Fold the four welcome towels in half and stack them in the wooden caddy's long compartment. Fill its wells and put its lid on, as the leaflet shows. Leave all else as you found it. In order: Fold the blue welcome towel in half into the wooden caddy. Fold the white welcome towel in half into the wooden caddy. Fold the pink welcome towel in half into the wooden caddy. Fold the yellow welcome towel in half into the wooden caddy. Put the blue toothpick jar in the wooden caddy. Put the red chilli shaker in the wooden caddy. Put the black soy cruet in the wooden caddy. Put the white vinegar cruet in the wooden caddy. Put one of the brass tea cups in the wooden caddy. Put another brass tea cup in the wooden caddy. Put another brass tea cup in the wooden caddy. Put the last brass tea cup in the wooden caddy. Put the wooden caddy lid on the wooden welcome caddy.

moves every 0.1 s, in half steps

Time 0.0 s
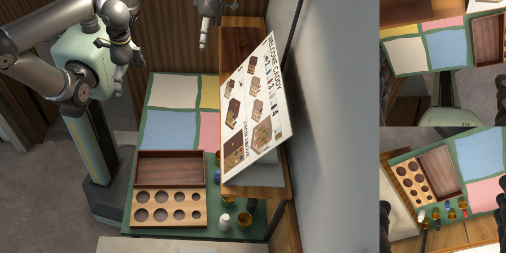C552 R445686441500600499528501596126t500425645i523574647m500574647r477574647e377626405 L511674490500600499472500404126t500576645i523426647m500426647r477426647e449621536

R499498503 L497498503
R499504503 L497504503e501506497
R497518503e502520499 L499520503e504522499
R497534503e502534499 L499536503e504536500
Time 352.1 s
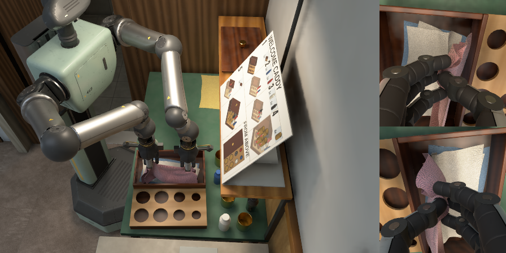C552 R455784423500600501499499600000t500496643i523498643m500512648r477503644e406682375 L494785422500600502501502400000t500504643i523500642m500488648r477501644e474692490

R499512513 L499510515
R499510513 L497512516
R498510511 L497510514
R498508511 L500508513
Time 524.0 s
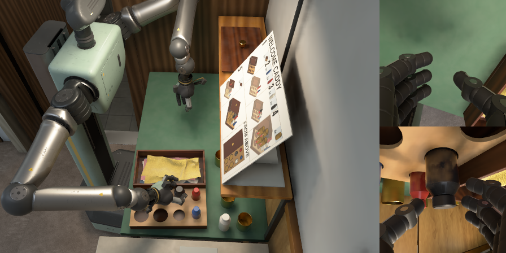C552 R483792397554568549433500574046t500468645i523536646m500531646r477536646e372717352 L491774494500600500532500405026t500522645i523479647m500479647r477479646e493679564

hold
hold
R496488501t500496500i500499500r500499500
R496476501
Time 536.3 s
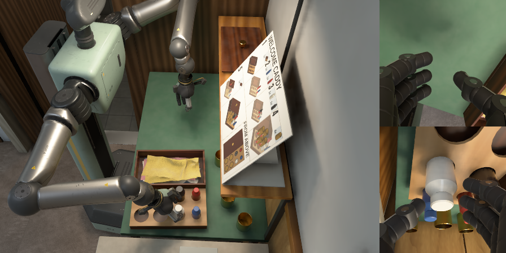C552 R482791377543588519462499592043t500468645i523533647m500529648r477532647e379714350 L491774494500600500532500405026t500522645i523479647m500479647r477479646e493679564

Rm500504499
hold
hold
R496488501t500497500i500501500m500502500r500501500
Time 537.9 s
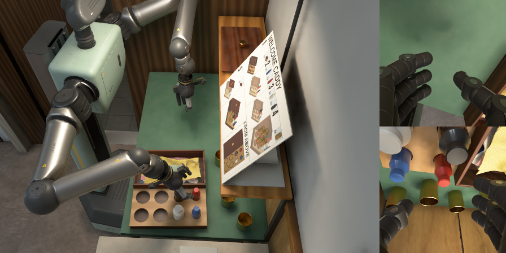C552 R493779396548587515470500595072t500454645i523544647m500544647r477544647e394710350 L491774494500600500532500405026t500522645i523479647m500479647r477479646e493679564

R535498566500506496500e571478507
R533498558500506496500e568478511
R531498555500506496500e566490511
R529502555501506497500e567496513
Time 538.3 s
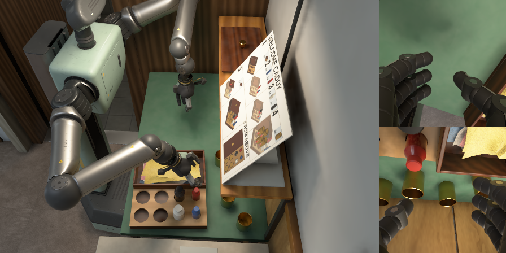C552 R501779409551585513475500597072t500454645i523544647m500544647r477544647e409707351 L491774494500600500532500405026t500522645i523479647m500479647r477479646e493679564

R529506553501506497500e567490518
R530510553501506497500
R530510553500506496500
R530512553500506496500
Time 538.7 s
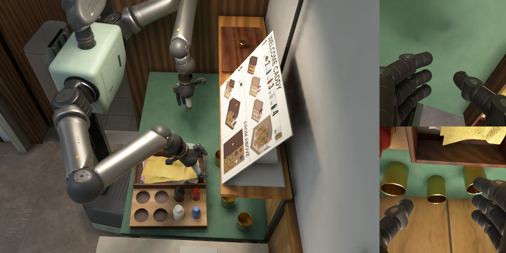C552 R508781420553584511479500598072t500454645i523544647m500544647r477544647e423705356 L491774494500600500532500405026t500522645i523479647m500479647r477479646e493679564

R529516553499508496500
R530518551499508496500
R530520551501506497500
R530522551501506497500
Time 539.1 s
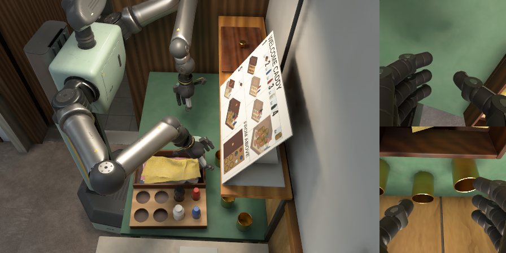C552 R515785431556583508484500599072t500454645i523544647m500544647r477544647e437706363 L491774494500600500532500405026t500522645i523479647m500479647r477479646e493679564

R528524551500506496500
R526522546500506496500
R521520539501506497500e548508536
R515516529
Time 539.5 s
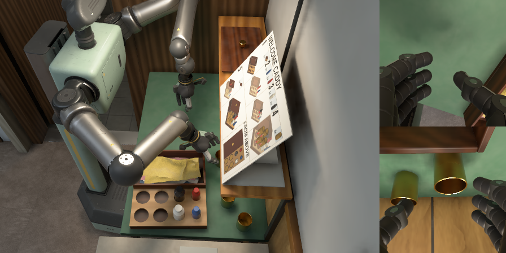C552 R521790441558581506489500599072t500454645i523544647m500544647r477544647e448708371 L491774494500600500532500405026t500522645i523479647m500479647r477479646e493679564

R510510520499502498500
R504504511
R500500504
hold
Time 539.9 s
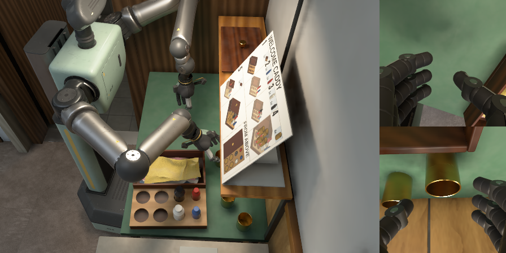C552 R522792443558581505490500600072t500454645i523544647m500544647r477544647e451709374 L491774494500600500532500405026t500522645i523479647m500479647r477479646e493679564

hold
hold
hold
R503500501t500503500i500497500m500497500r500497500
R504504500i500498500m500499500r500498500
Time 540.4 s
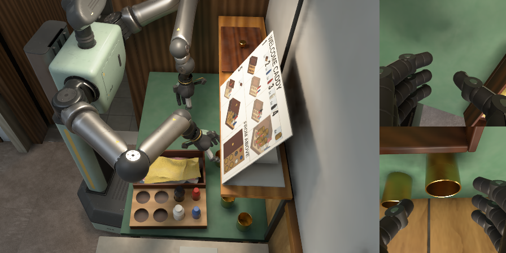C552 R523792443559581506490500600070t500455645i523543647m500543647r477543647e451709374 L491774494500600500532500405026t500522645i523479647m500479647r477479646e493679564

R507508502t500507500i500496500m500496500r500496500
R510512503t500502500i500498500m500498500r500498500
R510514503t500503500i500498500m500498500r500498500
R509516501t500499500i500499500r500499500
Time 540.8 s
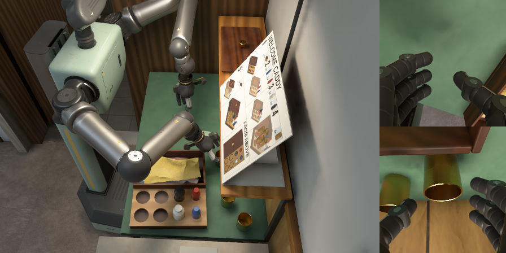C552 R525796443558581506490500599065t500458645i523541647m500541647r477541647e452711375 L491774494500600500532500405026t500522645i523479647m500479647r477479646e493679564

R509518501i500500501r500501500
R509520501i500501500r500501500
R507518502i500501500
R505516502
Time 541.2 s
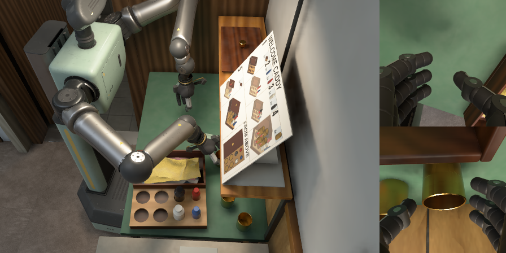C552 R527800443558581505490500600065t500458645i523541647m500541647r477541647e453714376 L491774494500600500532500405026t500522645i523479647m500479647r477479646e493679564

R501512502
R501508502
Ri500499500
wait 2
Rt500506500i500495500m500494500r500495500
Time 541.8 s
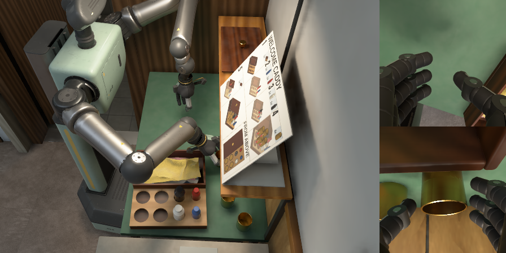C552 R528802444558581506490500600065t500458645i523541647m500541647r477541647e454715376 L491774494500600500532500405026t500522645i523479647m500479647r477479646e493679564

Rm500495501
Rm500495501
Rm500495501
Rm500494500
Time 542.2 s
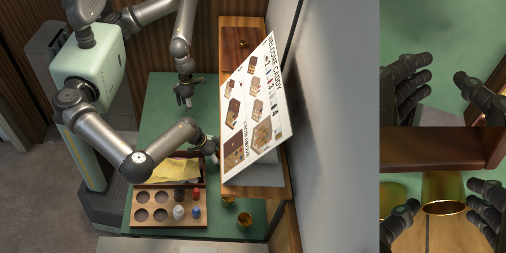C552 R528802444558581506490500600055t500463645i523537647m500536648r477537647e454715376 L491774494500600500532500405026t500522645i523479647m500479647r477479646e493679564

Rm500494500
Rm500493500
Rt500502499m500493499
hold
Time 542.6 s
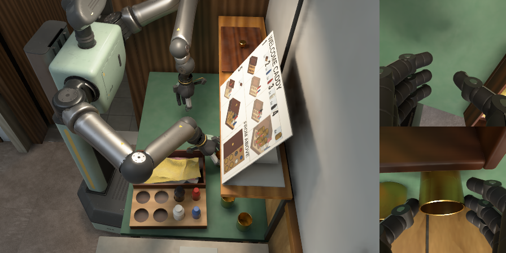C552 R528802444558581506490500600052t500463645i523537647m500533648r477537647e454715376 L491774494500600500532500405026t500522645i523479647m500479647r477479646e493679564

Rt500504499
Rt500505499
Rt500506499
Rt500507499
R496494501
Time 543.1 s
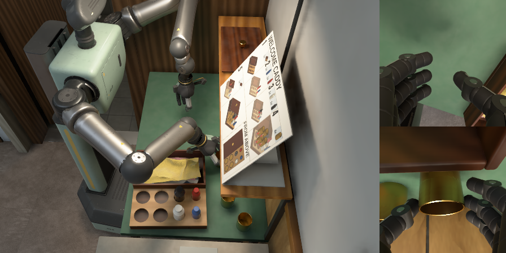C552 R528802444558581506490500600051t500463645i523537647m500532648r477537647e454715376 L491774494500600500532500405026t500522645i523479647m500479647r477479646e493679564

R496490501
R499486503
R499484503
R499480503
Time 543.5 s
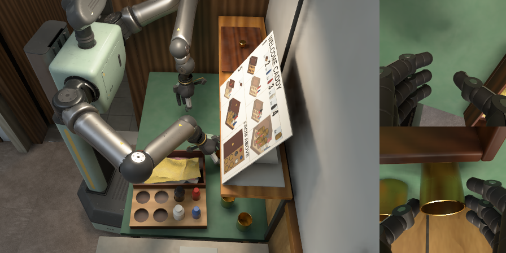C552 R527800444558581506490500600051t500464645i523537647m500533648r477537647e454714376 L491774494500600500532500405026t500522645i523479647m500479647r477479646e493679564

R498476501e501484502
R498482501e503488501
Re503498501
hold
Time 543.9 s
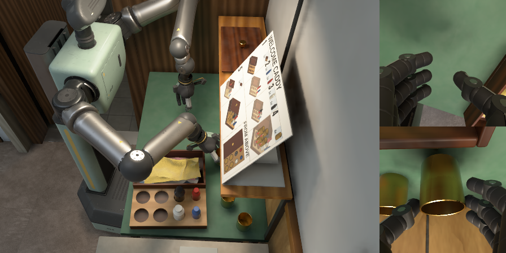C552 R527797444558581506490500600051t500464645i523537647m500533648r477537647e454712376 L491774494500600500532500405026t500522645i523479647m500479647r477479646e493679564

hold
R496490501
R496484501502498499500
R494474500502496499500
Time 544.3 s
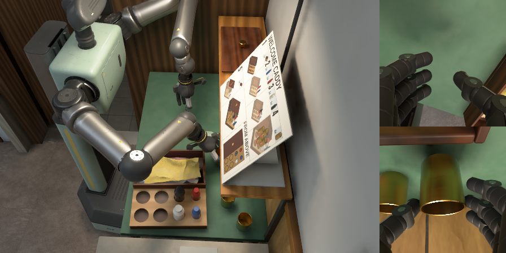C552 R527795444559581506489500599051t500464645i523537647m500533648r477537647e453712375 L491774494500600500532500405026t500522645i523479647m500479647r477479646e493679564

R491468499500496500500
R489462498500496500500
R485464499502494499500
R482466496502490499500e478482481
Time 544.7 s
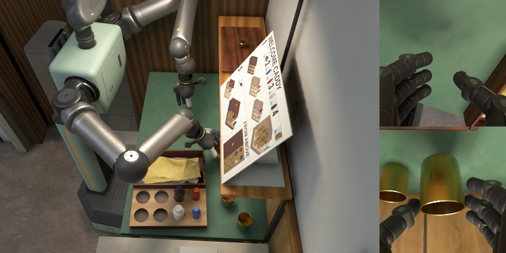C552 R525788443558581509486499599051t500464645i523537647m500533648r477537647e450708373 L491774494500600500532500405026t500522645i523479647m500479647r477479646e493679564

R476468492500486500500e472484476
R470470490500482500500e463490471
R467474487500482500500e459490471
R465480486500482500500
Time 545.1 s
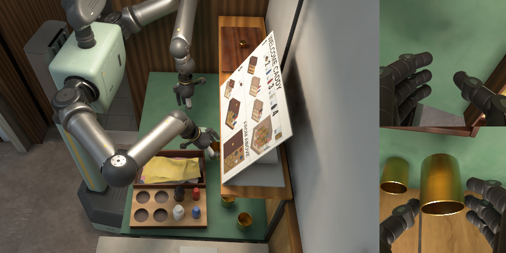C552 R520782441557581516474499597051t500464645i523537647m500533648r477537647e442705366 L491774494500600500532500405026t500522645i523479647m500479647r477479646e493679564

R464486484500482500500
R466492483500482500500
R466496483500484500500
R466498483500484500500
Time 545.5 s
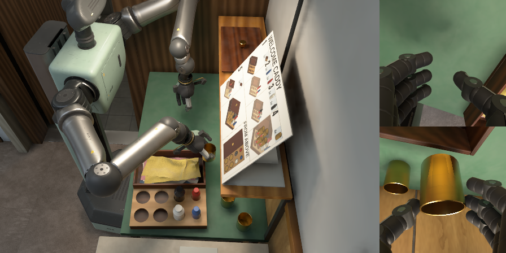C552 R512781437554581524462499592051t500464645i523537647m500533648r477537647e432706360 L491774494500600500532500405026t500522645i523479647m500479647r477479646e493679564

R465496481500484500500
R465496481500484500500
R464496479500484500500
R464498479500482500500
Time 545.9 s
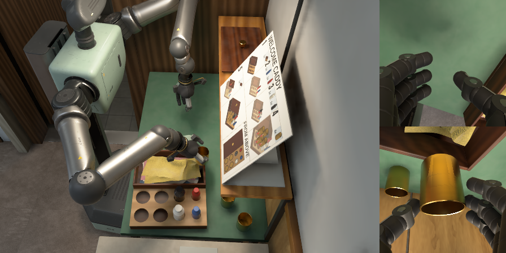C552 R505780432551581530451499587051t500465645i523537647m500533648r477537647e421708355 L491774494500600500532500405026t500522645i523479647m500479647r477479646e493679564

R464498479499484498500
R464498477499484498500
R464496477500484500500
R466496477500484500500
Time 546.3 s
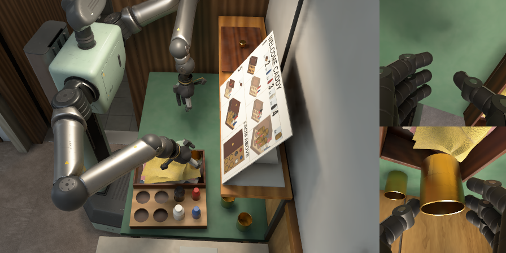C552 R497780427547581536440499580051t500465645i523537647m500533648r477537647e409710351 L491774494500600500532500405026t500522645i523479647m500479647r477479646e493679564

R466498477500482500500
R466498479500482500500
R466498479500484500500
R466498479500486500500
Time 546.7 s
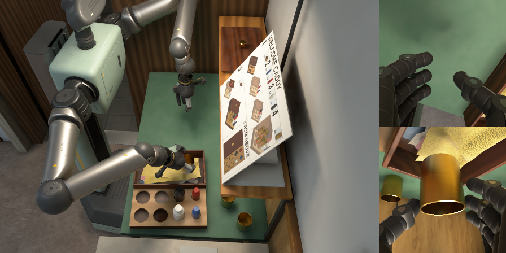C552 R490780422542580542430499572051t500465645i523537647m500533648r477537647e398711350 L491774494500600500532500405026t500522645i523479647m500479647r477479646e493679564

R466498477500488500500
R466498479498488501500
R464498479498488501500
R466498479500488500500
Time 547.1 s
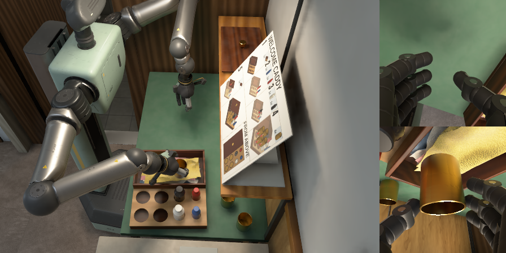C552 R482780417537581545424499565051t500465645i523537647m500533648r477537647e389712349 L491774494500600500532500405026t500522645i523479647m500479647r477479646e493679564

R466498479500488500500
R466498477500488500500
R466498477500488500500
R467498476500488500500
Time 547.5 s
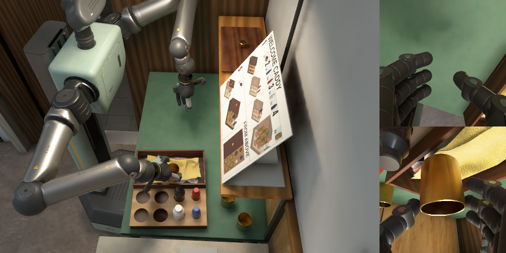C552 R475780411533581549418499557051t500465645i523537647m500533648r477537647e381714350 L491774494500600500532500405026t500522645i523479647m500479647r477479646e493679564

R472498476500488500500
R473498474500488500500
R474498471498488501500
R475500467498490501500
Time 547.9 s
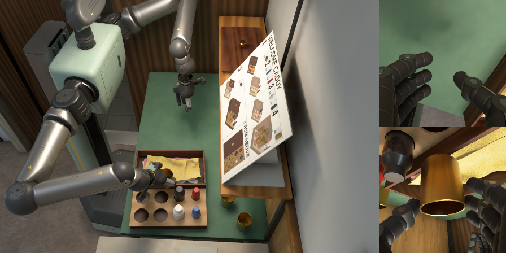C552 R469780405529581552413499550051t500465645i523537647m500533648r477537647e376714351 L491774494500600500532500405026t500522645i523479647m500479647r477479646e493679564

R474504465500492500500
R478508465499492498500
R483512472499492498500
R489518483500494500500
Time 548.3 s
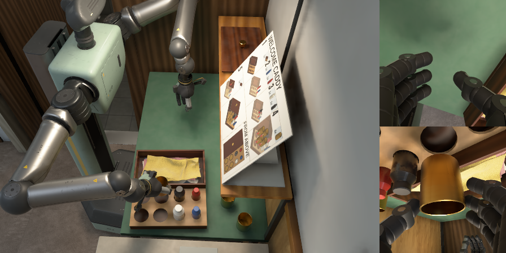C552 R465783397526581553410500544051t500465645i523537647m500533648r477537647e372715352 L491774494500600500532500405026t500522645i523479647m500479647r477479646e493679564

R495524493
R498528501
R499530503498500501500
R499526503
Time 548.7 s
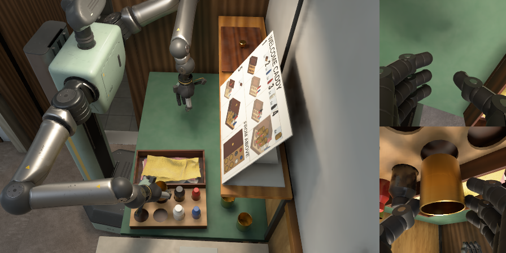C552 R464789396524581554410499543051t500465645i523537647m500533648r477537647e373715351 L491774494500600500532500405026t500522645i523479647m500479647r477479646e493679564

R499518503
hold
hold
R499498503
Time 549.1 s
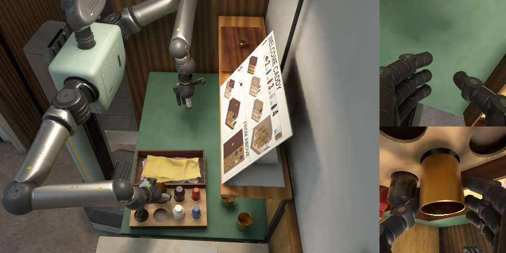C552 R464792396524581554410499543051t500465645i523537647m500533648r477537647e374715351 L491774494500600500532500405026t500522645i523479647m500479647r477479646e493679564

hold
hold
R498498501
R498500501
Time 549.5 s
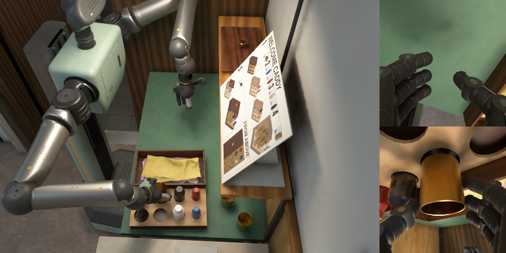C552 R464792396524581553410499543051t500465645i523537647m500533648r477537647e374715351 L491774494500600500532500405026t500522645i523479647m500479647r477479646e493679564

R498502501
R499504503
R499504503
R498506501
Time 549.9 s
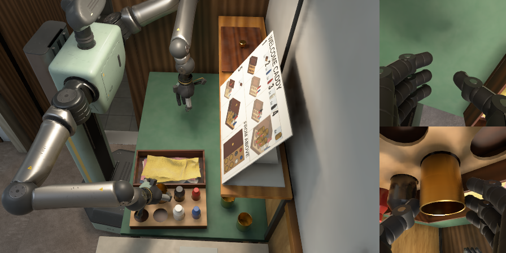C552 R464793396524581554410499543051t500465645i523537647m500533648r477537647e374715351 L491774494500600500532500405026t500522645i523479647m500479647r477479646e493679564

R498506501
R499508503
R499508503
R499508503
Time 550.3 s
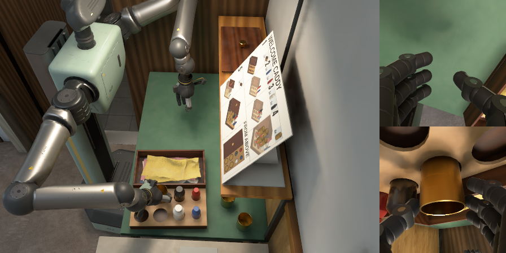C552 R465795396524581554410499543051t500465645i523537647m500533648r477537647e374715351 L491774494500600500532500405026t500522645i523479647m500479647r477479646e493679564

R496506501
R496506501
R498506501
R499506503
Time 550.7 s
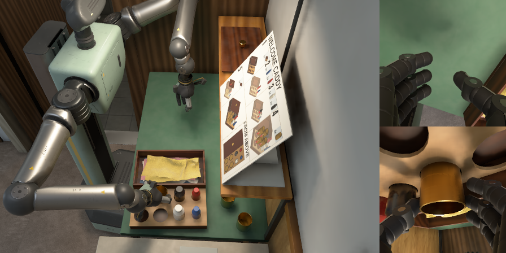C552 R464797396524581554410499543051t500465645i523537647m500533648r477537647e375715351 L491774494500600500532500405026t500522645i523479647m500479647r477479646e493679564

R499508503
R499508503
R499506503
R499498503
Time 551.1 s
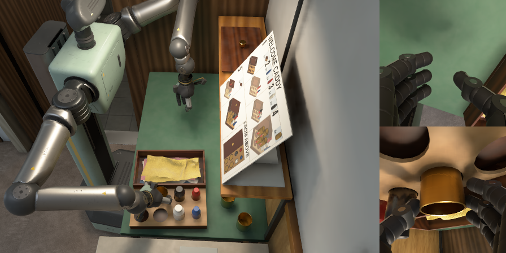C552 R464799396524581554410499543051t500465644i523537647m500533648r477537647e375715351 L491774494500600500532500405026t500522645i523479647m500479647r477479646e493679564

hold
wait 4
Rt500497500m500499500
Rt500494500m500507500
Rt500491500m500508500
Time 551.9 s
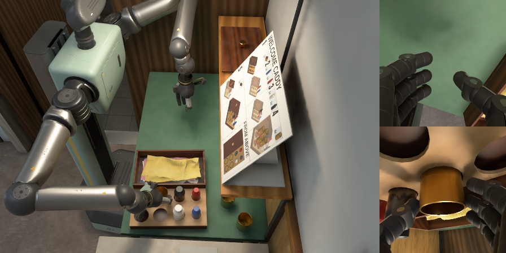C552 R464799396524581554410499543054t500463645i523537647m500534648r477537647e375715351 L491774494500600500532500405026t500522645i523479647m500479647r477479646e493679564

Rt500492500m500508500
Rt500498500m500503500
Rt500502500m500500499
Rt500504500
Rm500499499
hold
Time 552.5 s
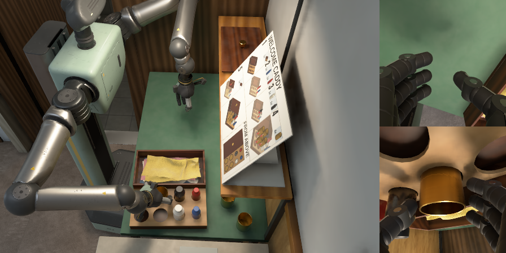C552 R464799396524581554410499543062t500460645i523537647m500540647r477537647e375715351 L491774494500600500532500405026t500522645i523479647m500479647r477479646e493679564

hold
R498488501t500499500i500503500r500503500
R496478501t500497500i500504500m500501500r500504500
R497468503i500504500r500504500
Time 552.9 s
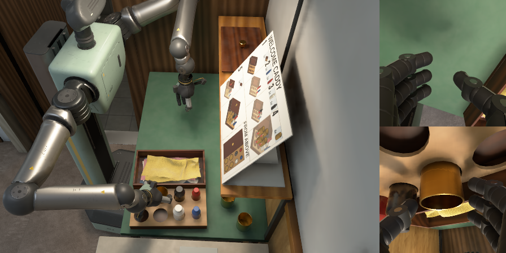C552 R464796396524581554410499543063t500459645i523539647m500540647r477539647e375715351 L491774494500600500532500405026t500522645i523479647m500479647r477479646e493679564

R499458503
R501450502499504498500
R503448503499506498500
R517448500498512501500
